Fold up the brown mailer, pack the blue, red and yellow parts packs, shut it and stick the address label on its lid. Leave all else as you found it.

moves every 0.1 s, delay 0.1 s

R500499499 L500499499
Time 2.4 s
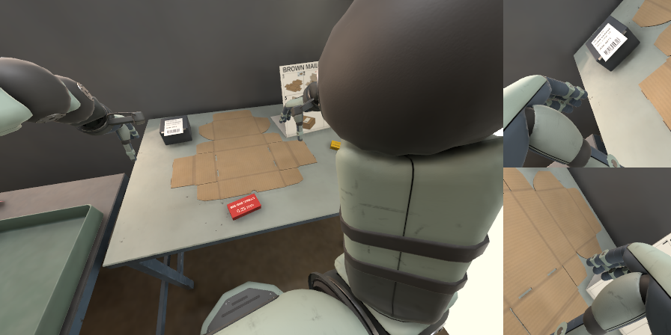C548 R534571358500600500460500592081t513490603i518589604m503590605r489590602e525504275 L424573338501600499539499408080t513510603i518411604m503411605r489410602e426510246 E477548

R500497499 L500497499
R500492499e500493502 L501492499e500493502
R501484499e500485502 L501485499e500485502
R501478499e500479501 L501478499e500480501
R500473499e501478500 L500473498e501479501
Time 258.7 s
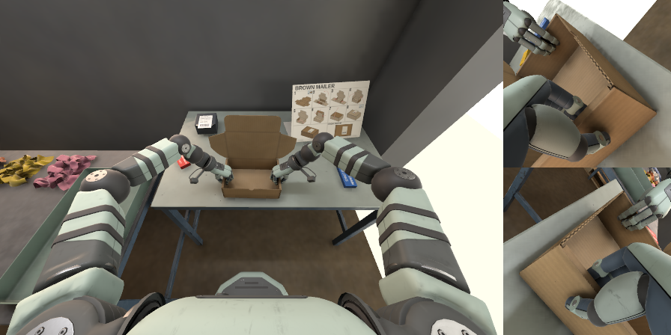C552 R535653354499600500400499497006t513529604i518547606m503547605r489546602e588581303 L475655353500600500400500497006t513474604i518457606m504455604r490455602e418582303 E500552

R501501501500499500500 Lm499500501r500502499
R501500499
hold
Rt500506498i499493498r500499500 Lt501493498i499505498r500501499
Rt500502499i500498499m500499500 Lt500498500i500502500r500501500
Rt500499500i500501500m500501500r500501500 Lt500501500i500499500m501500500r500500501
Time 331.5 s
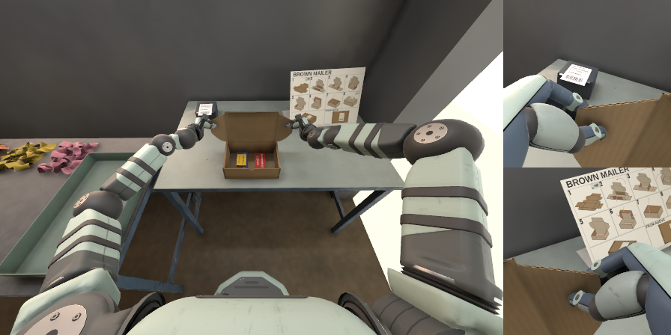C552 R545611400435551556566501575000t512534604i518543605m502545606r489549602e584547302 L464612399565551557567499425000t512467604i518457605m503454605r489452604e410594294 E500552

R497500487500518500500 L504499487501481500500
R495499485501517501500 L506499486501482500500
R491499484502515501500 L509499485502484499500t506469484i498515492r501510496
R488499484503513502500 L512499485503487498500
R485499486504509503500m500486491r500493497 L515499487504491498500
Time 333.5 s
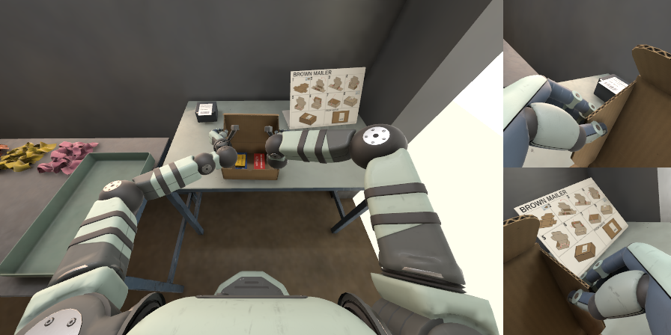C552 R533612388467540586593499537000t514535604i516547606m501545605r490542601e565555309 L476613387533540586593500464000t515465604i518453605m503454604r489458602e421593301 E500552

R489506481499499502500 L506507483500506499500
R490508482 L507510484
R491510483m497483490r500499500 L508512485
R492512484i498482492e493505502 L509515486
R492514485e491502501 L508516486
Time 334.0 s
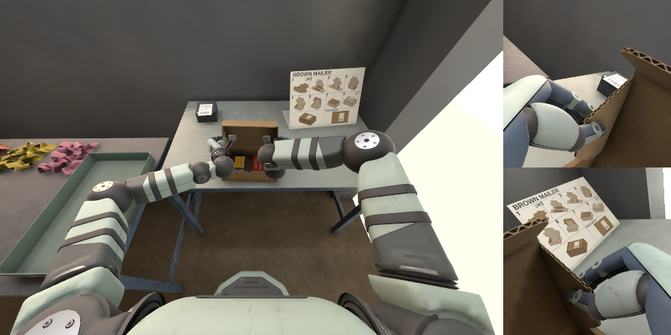C552 R531615380468539586594499535000t514535604i518547606m506547607r490543601e563560310 L475617380535538585593500462000t514464604i517452606m503453605r489457602e416591300 E500552

R493516485e489499500 L507517487498505500500t501475486i499523489m501511495
R494518486498496502500m501485491r500497499e490497500 L507518489498506500500
R495519488498494501500e492496500 L506519490498507500500
R497520489497493501500e497496500 L505520491498508500500
R498521490497493501500e503498499 L504521493498509500500
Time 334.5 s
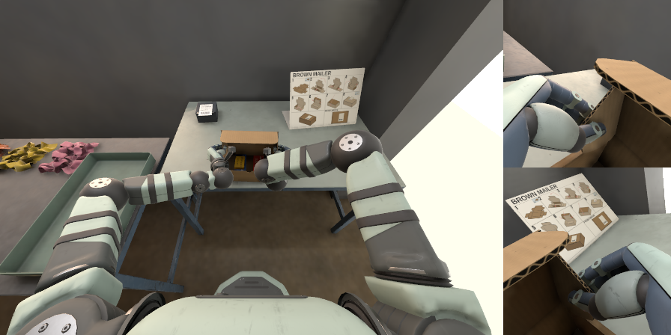C552 R531622375465537586593498538000t514536604i519548606m503547606r490543602e557560311 L475623375537538585591500460000t514464604i518452606m503453605r489457602e415588301 E500552

R499521491497493502500t501525487i497480491r501496498e505500500 L504520494497509500500t500475487
R498516494497494501500e506498499 L505515497497507500500
R498510496496496501500i497478489
hold
R498506498
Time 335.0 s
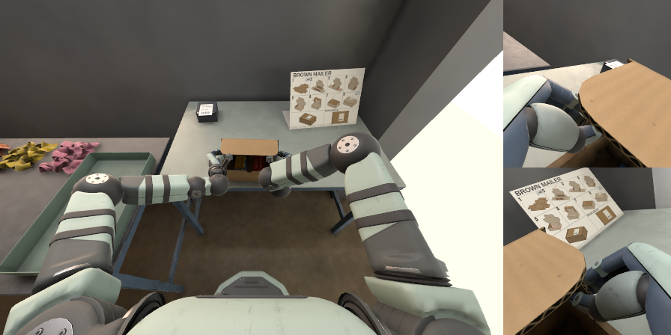C552 R532627372461537584591498542000t512535604i518548606m503547606r490543601e558561312 L474628373542538582589500455000t513464604i518452606m503453606r489457602e414584301 E500552

hold
Rt502520491i498483493m501488494r500498499
Rt500507497i499494498m500496498r500499500
R498505498t500499500i501500500m500501500r500501500
Ri502501500
Rm501501500r500501500 Lt500475488i498524488m501512494r501502499
